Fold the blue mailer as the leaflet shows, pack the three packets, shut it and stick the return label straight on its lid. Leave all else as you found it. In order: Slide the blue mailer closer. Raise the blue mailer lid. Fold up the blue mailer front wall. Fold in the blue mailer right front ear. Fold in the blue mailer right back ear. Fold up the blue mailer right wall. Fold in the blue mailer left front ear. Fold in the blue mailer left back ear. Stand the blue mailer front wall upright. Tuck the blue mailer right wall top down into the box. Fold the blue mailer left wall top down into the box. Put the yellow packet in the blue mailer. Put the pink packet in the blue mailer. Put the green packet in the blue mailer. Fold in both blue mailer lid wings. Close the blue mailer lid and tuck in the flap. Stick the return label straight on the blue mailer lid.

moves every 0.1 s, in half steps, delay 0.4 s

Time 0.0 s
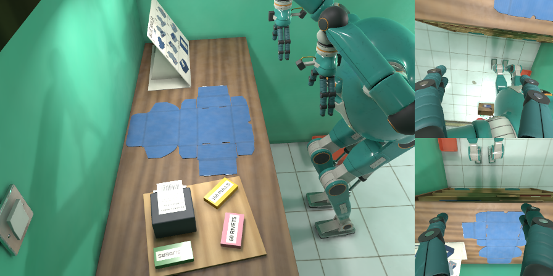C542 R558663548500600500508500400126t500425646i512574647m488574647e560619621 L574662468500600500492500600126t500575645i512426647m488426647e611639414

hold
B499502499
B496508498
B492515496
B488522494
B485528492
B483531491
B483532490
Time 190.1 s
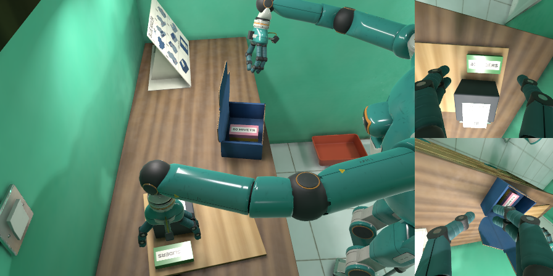C542 R533684546478588459540470414032t500475645i512524646m488523647e619649563 L465698375500600501402500481122t500570645i512431647m488432646e538638357

L494570500500502500500
L496570500
L498564500
L500550500t500493500i500509500m500509500
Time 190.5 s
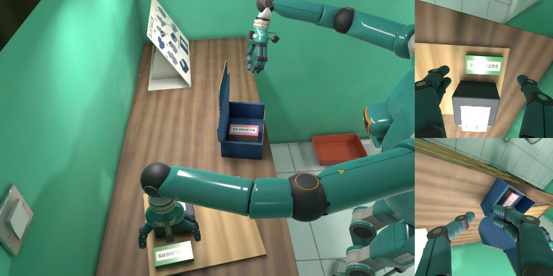C542 R533684546478588459540470414032t500475645i512524646m488523647e619649563 L465702375500600500402500481122t500570645i512431647m488432646e538640358

L500532502i500511500m500511500
L498514500i500505500m500505500
L500506500t500498500
L500502500t500499500i500498500
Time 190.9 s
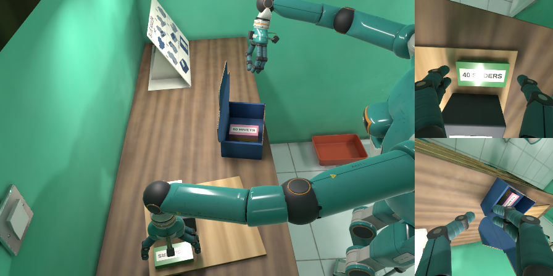C542 R533684546478588459540470414032t500475645i512524646m488523647e619649563 L464716375500600500402500482122t500570645i512431647m488432646e537648362

Lt500498500
Lt500496500
Li500503501m500503501
Lt500488501i500511501m500511501
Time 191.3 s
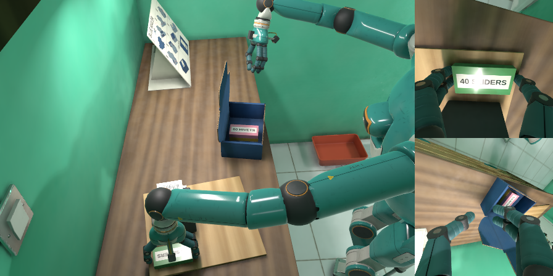C542 R533683546478588459540470414032t500475645i512524646m488523647e619649563 L464721375500600500402500482107t500563646i512439647m488439647e537651363

Lt500477501i500520501m500520501
Lt500468500i500527501m500526501
Lt500470500i500524501m500523501
L498476500t500473500i500523501
L500430500t500477500i500520501m500519501
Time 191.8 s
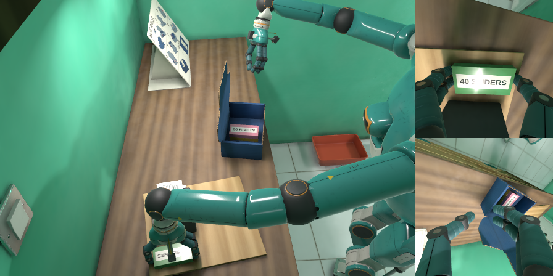C542 R533684546478588458540470414032t500475645i512524646m488523647e619649563 L464721375500600500402500482102t500559646i512440647m488440647e537651363

L500390500t500480500i500517501m500516501e502438480
L502380500t500484500i500513501m500513501e501436492
L502408502t500487501i500511501m500511501e500454500
L500458500t500489501i500509501m500509501
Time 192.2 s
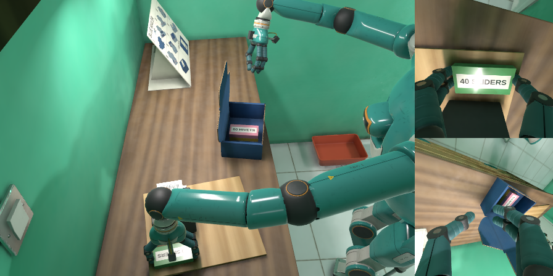C542 R533684546478588458540469414032t500475645i512524646m488523647e619649563 L464719375500600500402500482099t500558646i512442647m488442647e537650362

Lt500491501i500508501m500507501
Lt500492501i500506501m500506501
Lt500493501m500505501
L515496511500492500500
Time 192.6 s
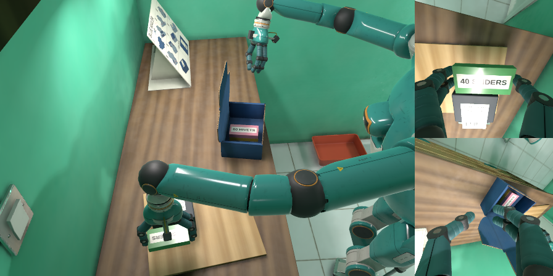C542 R533683546478588458540470414032t500475645i512524646m488523647e619649563 L464697375500600500402500482100t500559646i512442647m488442647e538638360

L540496531500478500500t500491501i500507501m500507501
L559496545500468500500t500488501i500509501m500509501
L574494556502462498500t500486501i500510501m500510501
L583494567502458498500i500511501
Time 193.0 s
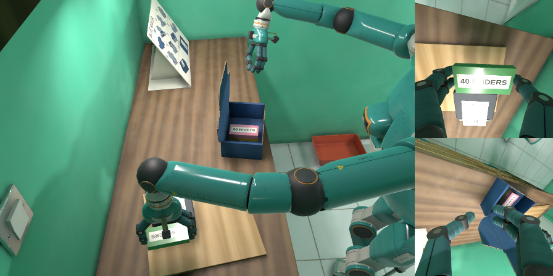C542 R533684546478588458540470414032t500475645i512524646m488523647e619649563 L464696375500600500402500482101t500560646i512442647m488442647e537638360

L586494579502454498500t500486501m500511501e514484475
L587496587502454498500e507484491
L589494597502454496500e498490506
L588496605502454496500e488496523
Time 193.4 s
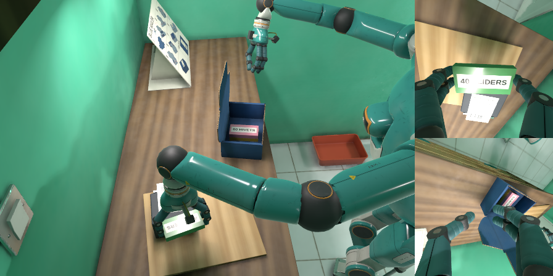C542 R533684546478588458540470414032t500475645i512524646m488523647e619649563 L476695384500600500408499461100t500559646i512442647m488442647e542636349

L585494617502454498500e479500542
L578492625502454498500e473500560
L574496630500454496500t500488501m500510501
L567492636500454498500
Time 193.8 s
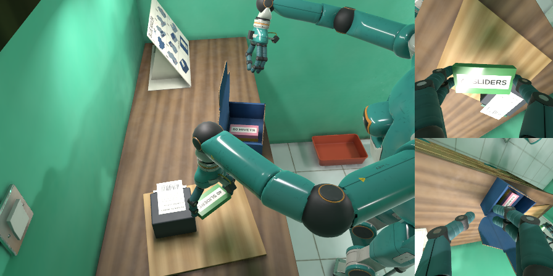C542 R533684546478588458540470414032t500475645i512524646m488523647e619649563 L494694402499600500426499433100t500559646i512442647m488442647e544633345

L557494641502454498500
L547496642502456498500e482502623
L535498639502470498500e492500630
L525498636502484500500e504502631
